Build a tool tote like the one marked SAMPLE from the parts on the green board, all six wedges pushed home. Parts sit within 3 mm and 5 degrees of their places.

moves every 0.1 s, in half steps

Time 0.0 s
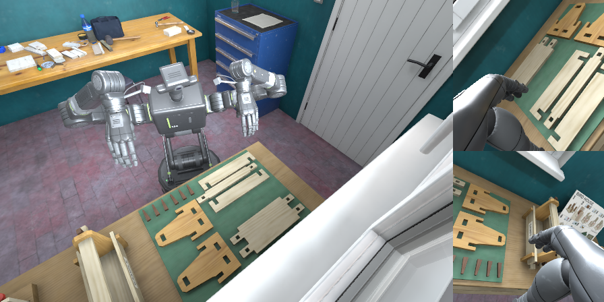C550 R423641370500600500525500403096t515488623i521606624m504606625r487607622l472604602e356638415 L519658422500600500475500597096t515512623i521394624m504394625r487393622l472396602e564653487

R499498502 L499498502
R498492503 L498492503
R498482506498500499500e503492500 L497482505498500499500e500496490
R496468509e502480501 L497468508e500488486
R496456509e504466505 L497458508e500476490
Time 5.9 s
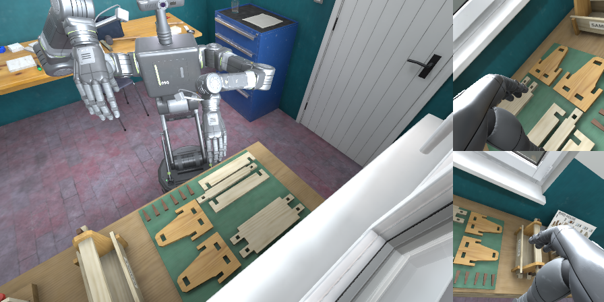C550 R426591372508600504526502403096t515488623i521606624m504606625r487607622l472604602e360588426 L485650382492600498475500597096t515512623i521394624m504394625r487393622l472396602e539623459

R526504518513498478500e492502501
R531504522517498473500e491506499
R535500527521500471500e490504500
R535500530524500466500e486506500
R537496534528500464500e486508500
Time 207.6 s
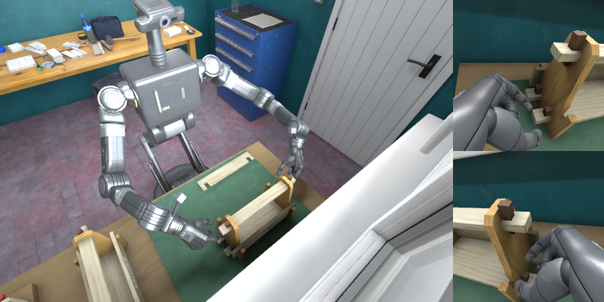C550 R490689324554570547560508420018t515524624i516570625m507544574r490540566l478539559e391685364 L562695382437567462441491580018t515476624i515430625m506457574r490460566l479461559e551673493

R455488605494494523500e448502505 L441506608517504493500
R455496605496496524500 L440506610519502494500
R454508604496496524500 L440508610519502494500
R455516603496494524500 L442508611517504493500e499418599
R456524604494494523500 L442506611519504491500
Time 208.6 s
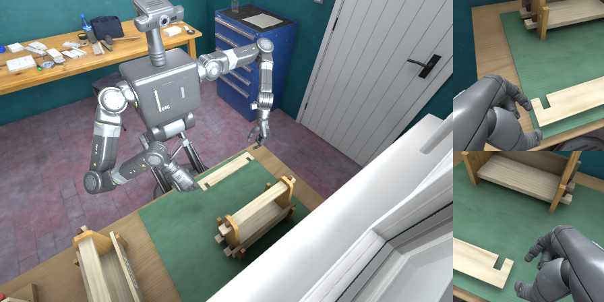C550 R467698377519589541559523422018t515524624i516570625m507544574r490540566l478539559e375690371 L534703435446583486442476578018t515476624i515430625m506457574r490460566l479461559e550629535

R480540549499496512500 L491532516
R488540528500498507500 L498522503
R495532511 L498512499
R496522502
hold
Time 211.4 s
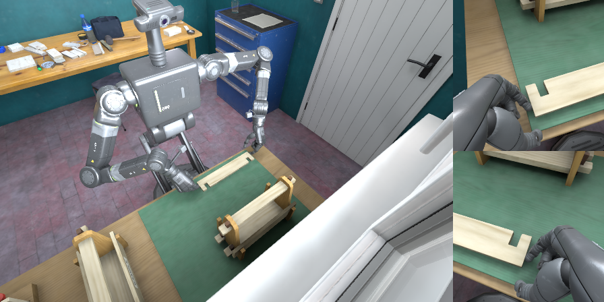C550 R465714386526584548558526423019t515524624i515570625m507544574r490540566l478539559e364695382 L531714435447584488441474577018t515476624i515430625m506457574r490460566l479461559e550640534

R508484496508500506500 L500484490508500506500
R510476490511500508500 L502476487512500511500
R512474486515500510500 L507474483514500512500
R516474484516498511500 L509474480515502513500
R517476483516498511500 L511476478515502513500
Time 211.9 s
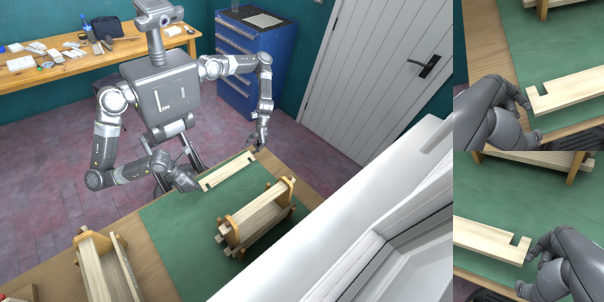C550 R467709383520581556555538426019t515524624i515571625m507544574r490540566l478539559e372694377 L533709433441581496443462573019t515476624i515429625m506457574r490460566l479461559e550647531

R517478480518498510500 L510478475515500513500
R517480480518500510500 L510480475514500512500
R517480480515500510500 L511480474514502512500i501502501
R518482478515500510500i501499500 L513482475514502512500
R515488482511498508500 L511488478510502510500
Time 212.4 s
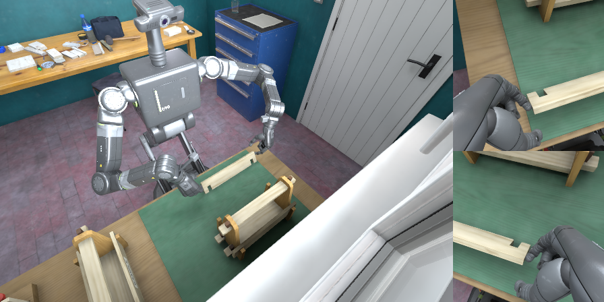C550 R471704378512574567550553432019t515524624i515571625m507544574r490540566l478539559e382691371 L537704428433574507448447567019t515476624i515429626m506457574r490460566l479461559e552658520

R512492489509498504500 L504492483507500507500
R505494496 L499494492504500505500i501502499
R502494501503500500500i501498500
R500496503
hold
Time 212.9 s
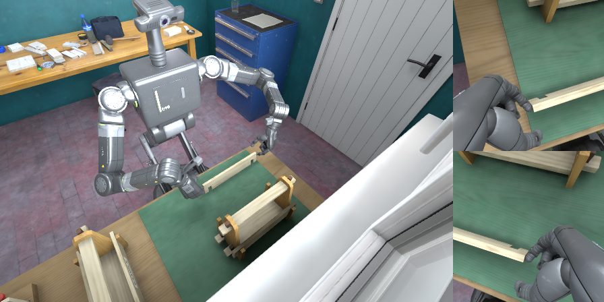C550 R473703376510571570549557434019t515523624i515570625m507544574r490540566l478539559e386690369 L539703426431572509449443565018t515476624i515430625m506457574r490460566l479461559e553660516

hold
hold
hold
hold
hold
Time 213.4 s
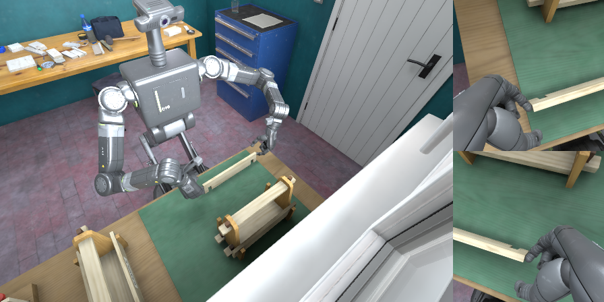C550 R473703376510571570549557434019t515523624i515570625m507544574r490540566l478539559e386690369 L539703426431572509449443565018t515476624i515430625m506457574r490460566l479461559e553660516

Li501500500
hold
Li502500500
hold
hold
Ri502499500
hold
hold
Li501502500
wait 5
R500502503 L492502497
R500504503i501498500 L493504495
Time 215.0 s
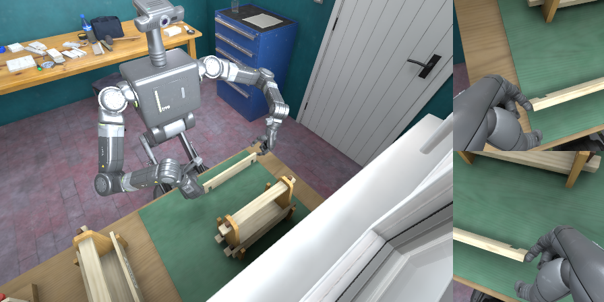C550 R473703376510571569549557434018t515523624i515569625m507544574r490540566l478539559e385690369 L539703426431572509449443565018t515476624i515430625m506457574r490460566l479461559e553660516

R502504501 L493504495
R504500501 L496502495
R506498499i500501501 L497500493i500500501
R506498499 L497500493i500499501
Ri500502501
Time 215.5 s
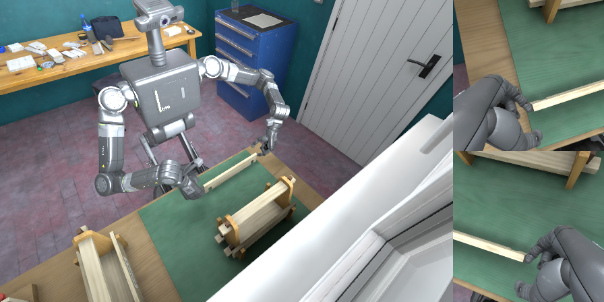C550 R473703375510571569549557434017t515523624i515568626m507544574r490540566l478539559e386690369 L539704425431572509449443565017t515476624i515432626m506457574r490460566l479461559e553661516

Ri501502500 Li500498500
R497498500i501503500 L497500500
R493500495500500497500i501503500 L500500503i500497500
R490502490496502488500 L507502505487498501500
R488502489493504475500 L511502505474496499500i500499500
R490504490489506460500i499500500 L511504505460494498500
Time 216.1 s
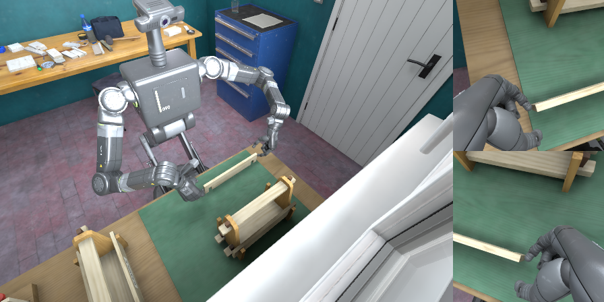C550 R472704373517572568553551432019t515523624i516571626m507544574r490540566l478539559e381691371 L541704425431572502449449569019t515476624i515429626m506457574r490460566l479461559e552659520

R492508490486510451500i499499500 L509506501448492500500
R495510489485512445500 L507506497442490499500i500501500
R497510490485510445500 L506506495442490499500
R500512490485510445500 L507508493444490500500
R503512492486510451500 L507510493450488499500e461546531
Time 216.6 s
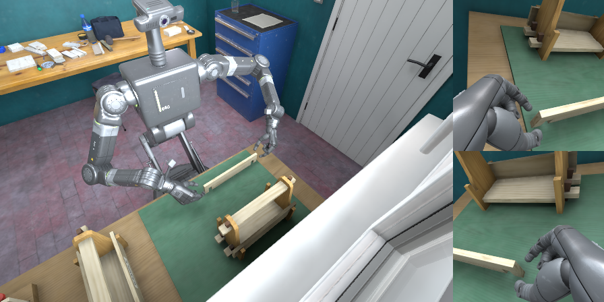C550 R473706371554564555562514423019t515523624i515570626m507544574r490540566l478539559e361697388 L543706424432563463443486581018t515476624i515430626m506457574r490460566l479461559e546652535

R512508501490508466500 L496510488465490497500e465554519
R520502509495506482500 L483506483481496499500e480538503
R522500513 L479500481e496516495
R519500511 L482500485e505502493
L490498490e505498496
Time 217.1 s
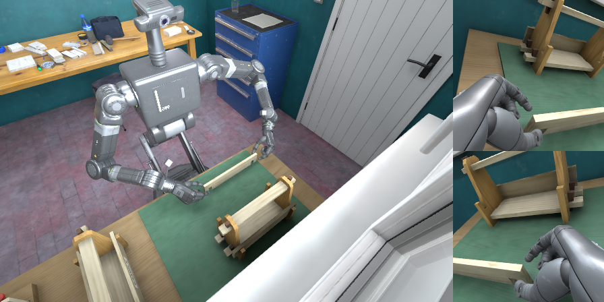C550 R478707373566556549560500420019t515523624i515570626m507544574r490540566l478539559e361702397 L540707420434556450440500580018t515476624i515430626m506457574r490460566l479461559e542660536

Le501500498
hold
R498500499
L498500499
hold
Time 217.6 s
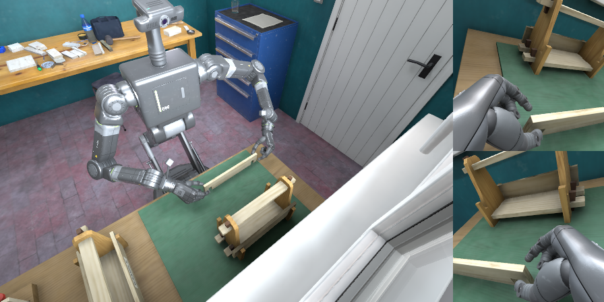C550 R478707373566556550560500420019t515523624i515570626m507544574r490540566l478539559e361702397 L540707420434556450440500580018t515476624i515430626m506457574r490460566l479461559e542660536

hold
L498500496
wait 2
L500500500
hold
Rt500504501i500494500 Lt500496500i500505500
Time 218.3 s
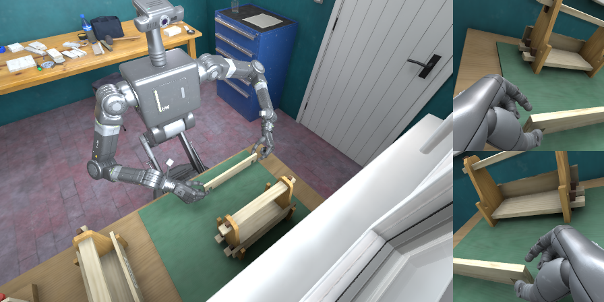C550 R478707373566556550560500420019t515523624i515570626m507544574r490540566l478539559e361702397 L540707420434556450440500580018t515476624i515430626m506457574r490460566l479461559e542660536

hold
Rt500504500i500494500 Li500505500
Rt500506500i500494500 Lt500497501i500506500
Rt500506500i500494500 Lt500497501i500505500
Ri501493500 Lt500496500i500506500
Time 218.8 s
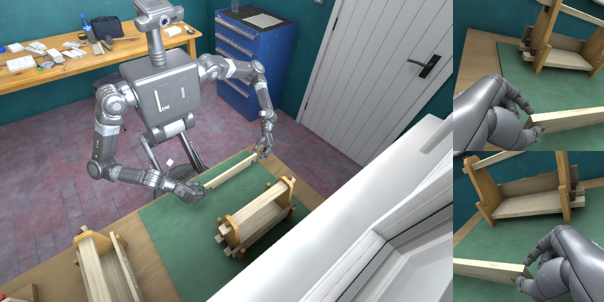C550 R478707373566556550560500420007t515531625i515561626m507544574r490540566l478539559e361702397 L540707420434556450440500580009t515471625i516438626m506457574r490460566l479461559e542660536

Rt500505500i501493500 Lt500494500i501506500
Rt500506500i501493500 Lt500494500i501506500
Rt500503499i500497499 L500498497t500495500i501506500
Rt500507498i501493497m500500499r500500499l501500499 Lt500497499i500504499
Rt501511496i502489495m500500497r500500497l501500497 Lt501493498i501508497m500500498r500500498l500500499
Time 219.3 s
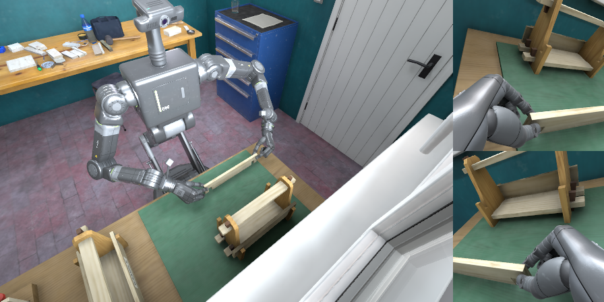C550 R478707373566556550560500420002t515532625i516555626m507544574r490540566l478539559e361702397 L540707419434556450440500580002t515467625i516443627m506457574r490460566l479461559e542660536

Rt502513496 Lt502489496i502511495m500500497r500500497l500500497
Rm500500497r500500497 Li502510496m500500497
Rm500500497r500500497l501500498 Lt501488496i502511496m500500497r500500497l501500497
R500498497t501510497i502489496m500500497l501501498 L498496499m500500497r500500497
R500494497m500500497r500500497l500500498 L498494499m500500497l501499498
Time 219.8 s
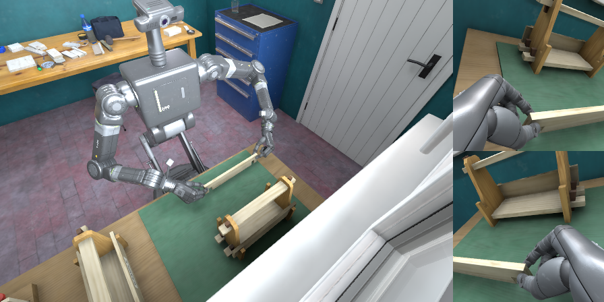C550 R478707373566556550560500420001t515534624i516556626m507544569r490540561l479540555e361702397 L540707419434556450440500580001t515466624i517444626m506457570r490460562l479461555e542660536

R499486494m500500497r500500497l500500498 L499486494m500500497r500500497l500500498
R499476487 L501476488
R498466474m500500497r500501497l500501498 L501464474m500500497r500499497l500500498
R498456457 L501454457
R497448442m500500497l500501498 L501448440m500500497r500499498l500499498
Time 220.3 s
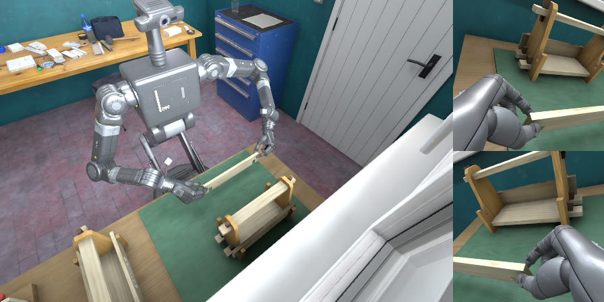C550 R478700369566556550560500420001t515534624i516556626m507544565r490540557l478540552e363700392 L540700415434556450440500580001t515466624i517444626m506456566r490459558l479460553e546656533

R498444430 L501444430
R497444427m500501498r500501499l500501499 L501444425m500499498r499499498l500499499
R497444424500502500500 L500442424
R500448427 L503446426500502500500
R504454432r499502499 L507452431t502488497r500498499l500499500
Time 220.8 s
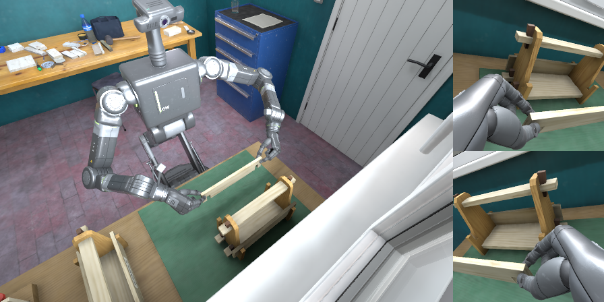C550 R478688352566556549559500420002t515534624i516556626m507545563r490541556l478542551e367693378 L540688398434556451440500580002t515466624i517444626m506455563r490458556l478459551e551663517

R512464438 L513466436
R519478445 L520476443
R525490451 L526488452
R529496455 L529494455
R530498457 L532498459
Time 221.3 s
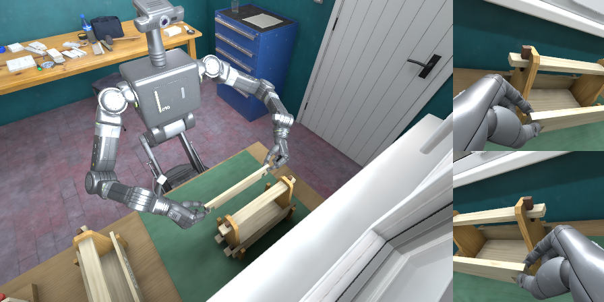C550 R484682336566556549560500420002t515534624i516556626m507545562r490543556l478542551e376689369 L546681381433556451441500581001t515466625i517444626m506455563r490457556l478458551e553669501

R532498459 L532498459
R529498459 L530498460
R525498464 L527498465
R520498472 L520498472
R511498484 L511498484
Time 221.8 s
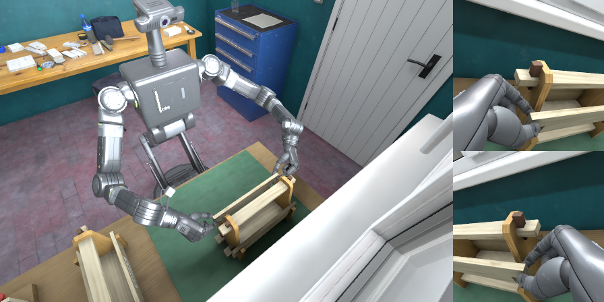C550 R491682325566556549560501420002t515534624i516556626m507545562r490543556l478542551e386686365 L553682371433556451441500581001t515466625i517444626m506455563r490457556l478458551e552671489

R506498492 L506498492
hold
hold
L499496502
hold
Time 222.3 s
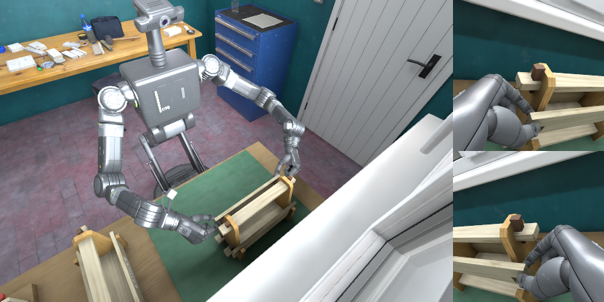C550 R492682324566556549559500419002t515534624i516556626m507545562r490543556l478542551e387685364 L554682370433556451441500581001t515466625i517444626m506455563r490457556l478458551e552671488

hold
hold
R497496505 L499494504
hold
Rt502510497
hold
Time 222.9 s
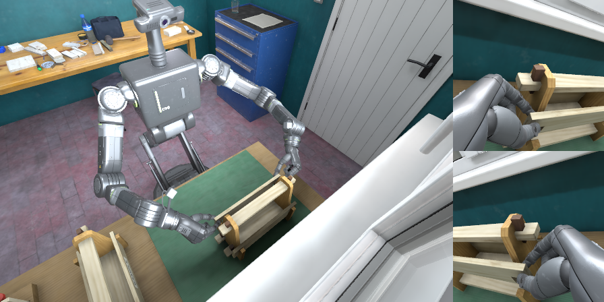C550 R492682325567556549559500419002t515534624i516556626m507545562r490543556l478542551e387685364 L554681370433556451441500581001t515466625i517444626m506455563r490457556l478458551e553671488

hold
R497500500 L498502503
R497504500 L497506505502498501500
R496512502502500501500 L495514507
R496518502 L494520505502500501500
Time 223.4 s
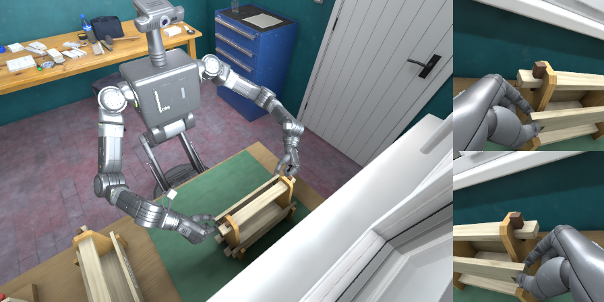C550 R492683325566556549559501419002t516534624i516556626m507545562r490543556l478542551e387686365 L554683371433556451440499580001t515466625i517444626m506455563r490457556l478458551e552671489

R496524502502498501500 L495526504502500501500
R497526500 L499526502
R499526502 L499526502
R499524502 L499522502
R497522500 L499520502
